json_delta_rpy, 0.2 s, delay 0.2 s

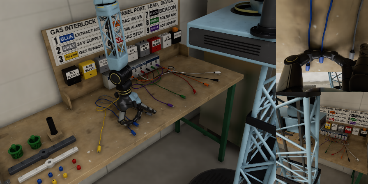R 466 262 6, -9 -6 -99, -8 -99 7, 0, tips 0 -14 158, 30 120 161, 0 10 160, -30 121 161. Base. Camera -261 834 757, 65 -55 -53, -69 -72 -9

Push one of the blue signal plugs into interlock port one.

{"arm": {"position": {"x": 0.2, "y": 0.1, "z": 2.0}}}
